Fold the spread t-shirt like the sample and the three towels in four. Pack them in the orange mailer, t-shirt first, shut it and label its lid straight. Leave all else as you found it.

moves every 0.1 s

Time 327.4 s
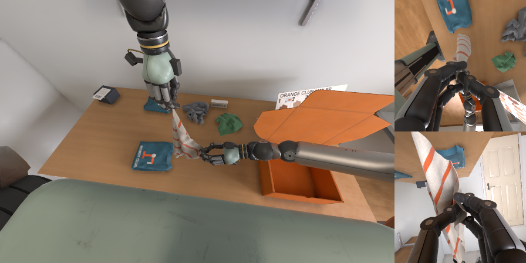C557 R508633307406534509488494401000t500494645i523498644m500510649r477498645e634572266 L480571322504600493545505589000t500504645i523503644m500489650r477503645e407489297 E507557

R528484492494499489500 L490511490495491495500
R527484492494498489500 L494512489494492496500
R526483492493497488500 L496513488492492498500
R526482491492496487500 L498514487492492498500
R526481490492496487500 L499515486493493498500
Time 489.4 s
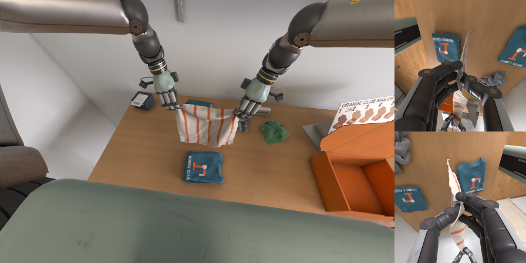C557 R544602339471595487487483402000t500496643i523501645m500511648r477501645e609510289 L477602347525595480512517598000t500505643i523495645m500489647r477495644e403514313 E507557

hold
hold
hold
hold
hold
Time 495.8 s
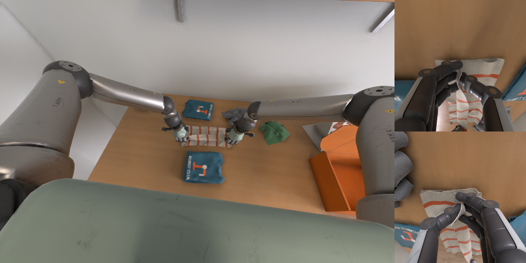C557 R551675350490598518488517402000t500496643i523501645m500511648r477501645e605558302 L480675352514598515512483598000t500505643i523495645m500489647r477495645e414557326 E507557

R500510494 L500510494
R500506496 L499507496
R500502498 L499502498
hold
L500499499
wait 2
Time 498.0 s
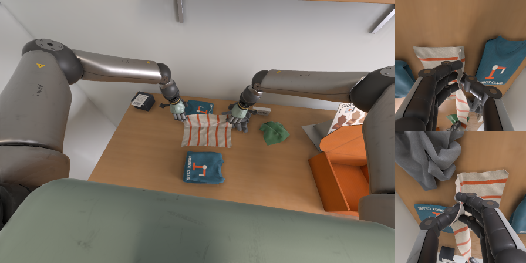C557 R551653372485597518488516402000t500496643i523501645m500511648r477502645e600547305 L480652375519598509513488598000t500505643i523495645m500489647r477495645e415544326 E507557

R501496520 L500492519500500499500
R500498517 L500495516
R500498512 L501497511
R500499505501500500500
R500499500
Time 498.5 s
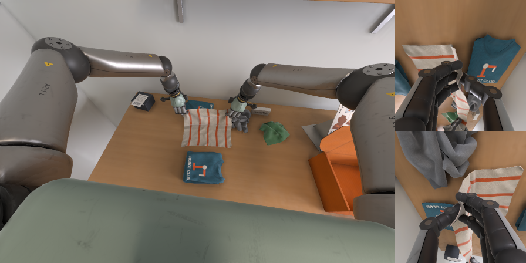C557 R552652380484597517487515402000t500496643i523501645m500511648r477501645e595548308 L481649382520598509512488599000t500505643i523495645m500489647r477495645e419544327 E507557

hold
L499499499
hold
hold
hold
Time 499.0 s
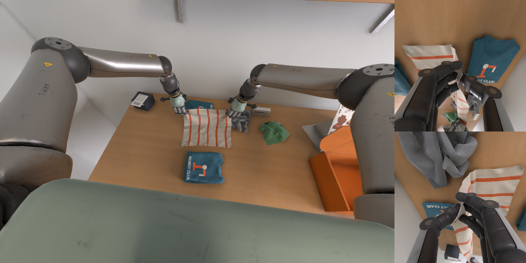C557 R551652380484597518487516402000t500496643i523501645m500511648r477502645e595548308 L480650382520598509512488599000t500505643i523495645m500489647r477495645e419544327 E507557

hold
hold
R501500494 L500500494
R501502489 L500501489
R500503485 L500503484
R500505482500500499500e505498498 L500505481501500501500
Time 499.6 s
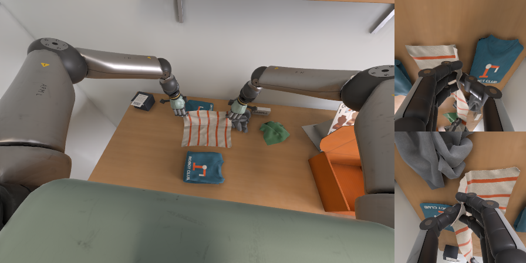C557 R551653376484597518487516402000t500496643i523501645m500511648r477501645e598548306 L480651379520598509512488598000t500505643i523495645m500489647r477495645e416544326 E507557

R500508480 L500508478e498501499
R500510479499500499500 L500510478500500501500e496504499
R500512480499500499500 L500513479501500501500e496508499
R500514480 L500516479e497508500
R500514482500500499500 L500516481501500501500
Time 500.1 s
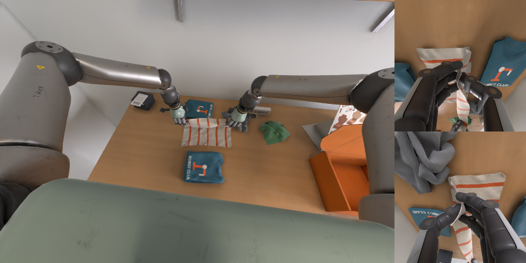C557 R551657367485597517488515402000t500496643i523501645m500511648r477501645e602548305 L480655369518598511513487598000t500505643i523495645m500489647r477495645e413545326 E507557

R499516482 L500517481
R499517482500500499500 L500518481501500501500
R500516482500501498500 L500517482501500502500
R500516483500501498500 L500518482501500502500
R499517483500500498500 L500518482501499501500
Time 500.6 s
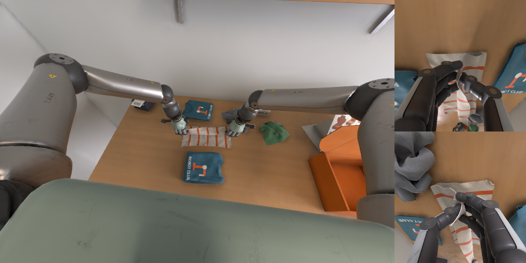C557 R551669357488598517487515402000t500496643i523501645m500511648r477501645e603554304 L480668358515598512513486598000t500505643i523495645m500489647r477495645e413552326 E507557

R500517484 L500519483502499501500
R500517485501500499500 L499519485
R500517487 L499518487
R500515490 L500516489501500500500
R500512492501500500500 L500514491
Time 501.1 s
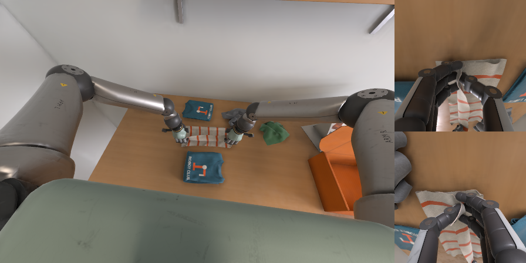C557 R551679350490598518488516402000t500496643i523501645m500511648r477501645e604560303 L480678351514598515512484598000t500505643i523495645m500489647r477495645e413559325 E507557

R500508494 L500510494501500500500
hold
R500500498 L500500498
hold
hold
R500499499499500500500 L499499499499500500500
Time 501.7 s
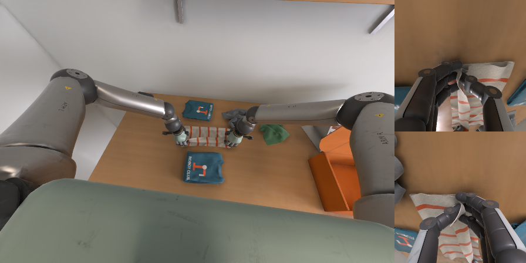C557 R551681349490598518488517402000t500496643i523501645m500511648r477501645e604562302 L480681350514598515512483598000t500505643i523495645m500489647r477495645e414561325 E507557

R500499499498500500500m500490497 L499499499498500500500
R499499498496500500500t500502499i500502500m500492497r500502500 L500499498497500500500t500499499i500499500m500505498r500499500
R500499498495500501500t500498501i500504501m500494498r500504501 L500499497495500501500t500504501i500496501m500503499r500496501
R499499497495500501500t500492502i500509502m500499499r500509502 L500499497494500501500t500511502i500491502m500498500r500491502
R500499496494500501500t500494502i500505502m500496499r500505502 L500498497494500501500t500508503i500495502m500501500r500495502
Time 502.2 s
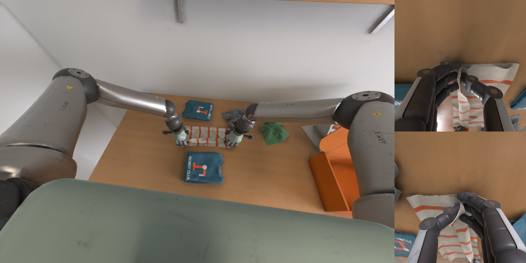C557 R551681348489599511487510401000t500494644i523505646m500511648r477505646e603562303 L480681349513599508512490599001t500508643i523492645m500489647r477492645e415561326 E507557

R499499496494500501500t500491501i500507501m500500498r500507501 L499499497494500501500t500510502i500494501m500497500r500494501
R499498497494500500500t500497501i500502500m500499499r500502500 L499499497494500501500t500504501i500498500m500498500r500498500
R500498496494500500500t500495500i500505500m500504500r500504500 L500499496494500501500t500505500i500495500m500495500r500495500
R500498497494500500500t500499500i500502500m500502500r500501500 L500498496494500502500t500501500i500498500m500498500r500499500
R499499495494500499500t500496500i500505500m500505500r500505500 L500498495494500502500t500504500i500496500m500496500r500496500
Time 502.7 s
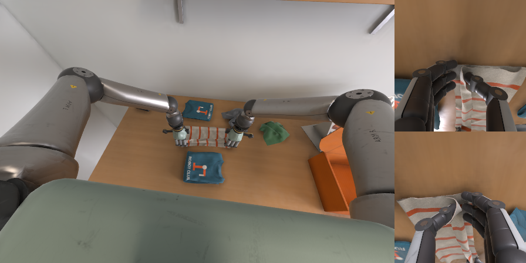C557 R551681347488599501487499401006t500487645i523511647m500511647r477511647e599562305 L480681347511599498512501599013t500516645i523486646m500486647r477486646e419561327 E507557

R499498495494500499500t500499500i500501500m500501500r500501500 L500498495494500502500t500501500i500498500m500499500r500499500
R499498494493500500500t500496500i500504500m500504500r500505500 L500498494494500502500t500505500i500495500m500495500r500495500
R499498494493500500500t500499500i500501500m500501500r500501500 L500498494494500502500t500501500i500499500m500499500r500499500
R499498492494500500500t500496500i500504500m500505500r500505500 L499498492494501501500t500504500i500496500m500496500r500496500
R499498490494500500500t500499500i500501500m500501500r500501500 L499498490494501501500t500501500i500499500m500499500r500499500
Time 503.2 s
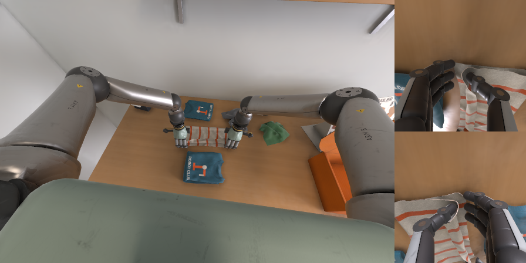C557 R550680343489599488487486402013t500484645i523515647m500515647r477515647e595562307 L480680344508599485513514598020t500520645i523482647m500482647r477482646e422561327 E507557

R499498489494500500500t500496500i500504500m500504500r500504500 L498498489494500502500t500505500i500496500m500496500r500495500
R499498489495500500500t500499500i500501500m500501500r500501500 L499499489495500502500t500501500i500499500m500499500r500499500
R499499489496500500500t500496500i500504500m500504500r500504500 L498499489496500501500t500504500i500496500m500496500r500496500
R499499489497499500500t500499500i500501500m500501500r500501500 L498499489t500501500i500499500m500499500r500499500
R499499489t500496500i500504500m500504500r500504500 L498499490498500500500t500505500i500496500m500496500r500496500
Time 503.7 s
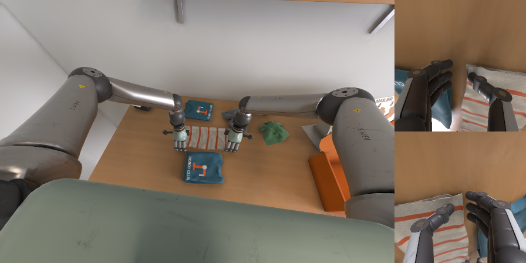C557 R549680338489597479488478403021t500480645i523519647m500519647r477519647e594562307 L479680338506597477513522597028t500523645i523478647m500478647r477478646e423562328 E507557

R499498489499500500500t500499500i500501500m500501500r500501500 L499499489t500501500i500499500m500499500r500499500
R499497490t500496500i500504500m500504500r500504500 L499498490t500504500i500496500m500496500r500496500
R499496492t500499500i500501500m500501500r500501500 L499496492t500501500i500499500m500499500r500499500
R499494493501500500500t500496500i500504500m500504500r500504500 L499494493501500500500t500504500i500496500m500496500r500496500
R499492493t500499500i500501500m500501500r500501500 L499492493t500501500i500499500m500499500r500499500
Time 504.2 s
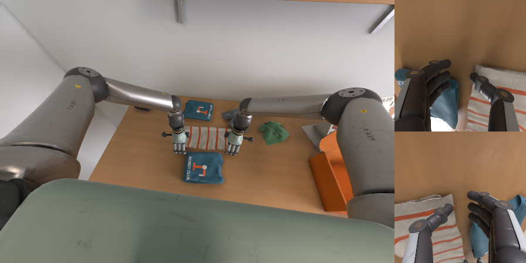C557 R549678333489597479488477403027t500477645i523522647m500522647r477522647e597561306 L478678334506597476513523597034t500527645i523475647m500475647r477475646e421561327 E507557

R499490494502500500500t500496500i500504500m500504500r500504500 L499490494502500500500t500504500i500496500m500496500r500496500
R501487495502501499500t500499500i500501500m500501500r500500499 L498486496503501500500t500501500i500499500m500499500r500499500
R509478499504505499500t500496500i500504500m500504500r500503500 L493478504505504499500t500504500i500496500m500496500r500496500e490481499
R518469502506508498500t500499500i500501500m500501500r500501500 L488469514507508497500t500501500i500499500m500499500r500499500
R522466501507510498500t500496500i500504500m500504500r500504500e527476485 L486465518509510497500t500504500i500496500m500496500r500496500
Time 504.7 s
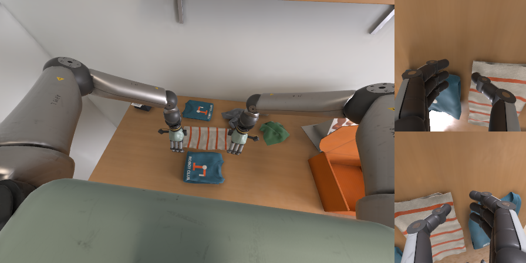C557 R553668333489598486481484403034t500474645i523525647m500525647r477525647e606555302 L475668336507598484519515597041t500530645i523471647m500471647r477471647e414553326 E507557

R522467498507511498500t500499500i500501500m500501500r500501500 L487467517509511498500t500501500i500499500m500499500r500499500
R523469496505512498500t500496500i500504500m500503500r500504500 L490469518507513498500t500504500i500496500m500496500r500496500
R523471494503514498500t500499500i500500499m500501500r500501500 L492471520505514498500t500501500i500499500m500499500r500499500
R524472493502515499500t500496500i500503500m500504500r500504500 L493472522504514499500t500504500i500496500m500496500r500496500
R525474493502514499500t500499500i500501500m500501500r500501500 L494473522504514499500t500501500i500499500m500499500r500499500
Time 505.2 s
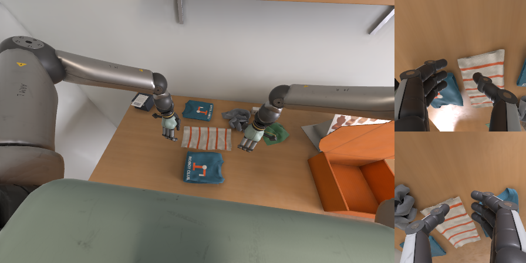C557 R565652331490599497457493410040t500471645i523528646m500528647r477528647e621545290 L470652348508600494542502591047t500533645i523468647m500468647r477468647e407541323 E507557

R523476493501513499500t500496499i500504500m500503500r500504500 L496476519504513499500t500505500i500496500m500496500r500496500
R520479493501512499500t500499500i500501500m500500499r500501500 L498479517504512499500t500501500i500499500m500499500r500499500
R517484493500509499500t500496500i500504500m500504500r500504500 L499484514503510499500t500505500i500496500m500496500r500496500
R511490495500506500500t500493500i500506500m500507500r500506500 L499490510502506500500
R506495498i500507500r500506500 L499495505501503500500
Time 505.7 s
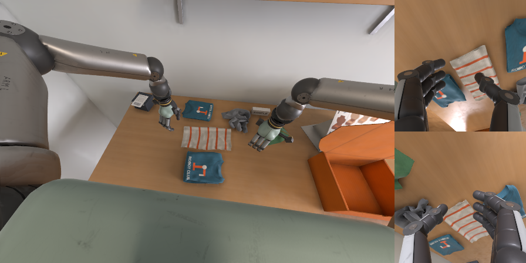C557 R575643328491600501440495420048t500467645i523532647m500532647r477532647e629541280 L468642357508600499560496580055t500537645i523464647m500464647r477464646e407535322 E507557

R502498499500501500500i500505500r500505500
hold
Rt500498500
hold
hold
R499499499
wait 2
R499499499
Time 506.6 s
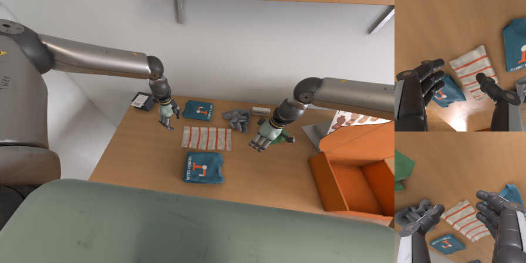C557 R576642328491600501440495420057t500462645i523537647m500537647r477537647e630541280 L468642357509600499560496580057t500538645i523463647m500463647r477463646e407534322 E507557

hold
hold
R499502499e497499503 L500501499e504500501
R499508499e497506503 L500507499e504507501
R500516499e498517502 L499516499e502517501
R500522499e499523502 L499522499e502523501
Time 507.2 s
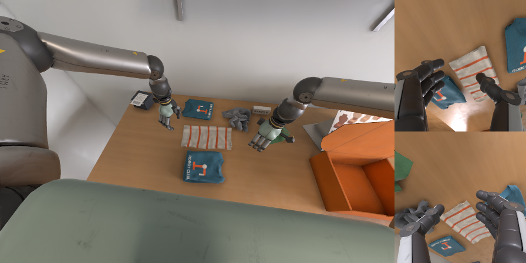C557 R576642328491600501440495420057t500462645i523537647m500537647r477537647e629540280 L469642357509600499560496580058t500538645i523463647m500463647r477463646e407533322 E507557

R500525499e498524503 L499526499e502525502
R500523499e498522503 L499523499e503523502
R499518499e498519502 L500519499e502520501
R499516499e499519501 L500516499e501520500
R500512499e499517501 L499511498e501516500
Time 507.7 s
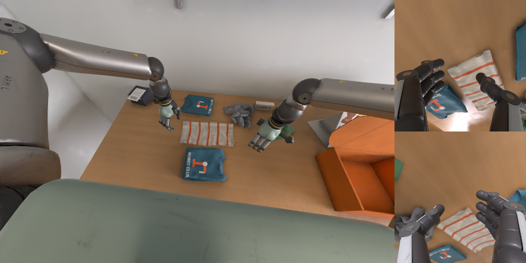C557 R576643328491600501440495420057t500462645i523537647m500537647r477537647e629541280 L469643357509600499560496580058t500538645i523463647m500463647r477463646e407535322 E507557

R500504499 L499504499e501507500
Le502502501
hold
hold
hold
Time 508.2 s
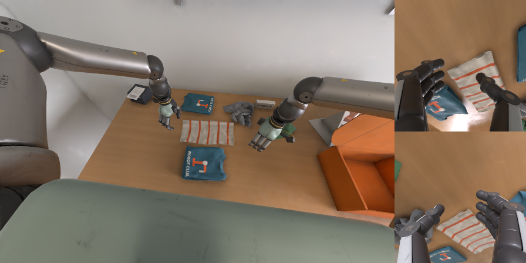C557 R576642328491600501440495420057t500462645i523537647m500537647r477537647e629540280 L468642357509600499560496580058t500538645i523463647m500463647r477463646e407533322 E507557

B500498500
B500488500
B500473499
L504498498 B500459499
B500454498
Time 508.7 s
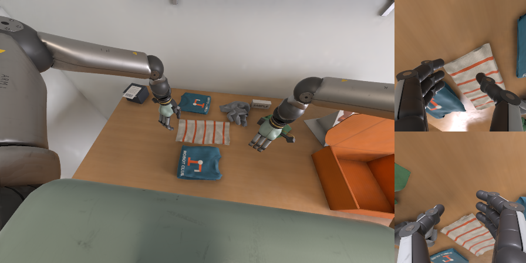C557 R577641328492600501440496420057t500462645i523537647m500537647r477537647e632540279 L470642357509600499560495580058t500538645i523463647m500463647r477463646e410533322 E507557

B499457498
B499468499
B500484500
hold
hold
